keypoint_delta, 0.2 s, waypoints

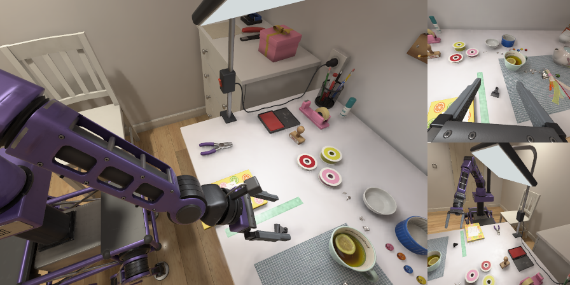R 134 472 148, 81 59 5, 8 -2 -100, 80. Camera 608, -3 78 62, 100 4 0

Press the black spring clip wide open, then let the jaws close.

done
